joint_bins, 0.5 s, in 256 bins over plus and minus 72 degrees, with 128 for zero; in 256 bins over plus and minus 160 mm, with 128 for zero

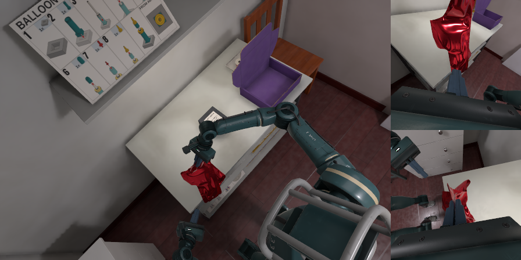R joints 87 23 -82 80 101 -70 -35, 532 10 229, 4 50 -87, 100 -2 3, 2. L joints -3 13 10 121 64 -84 130, 418 168 114, 45 -72 -53, -85 -52 0, 0. Torso joints 381. Base. Camera 162 118 1247, 43 -19 -88, -71 -67 -20

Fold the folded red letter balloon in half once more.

123 119 125 105 127 135 109 0 128 128 128 128 128 128 128 0 128 128 128 128
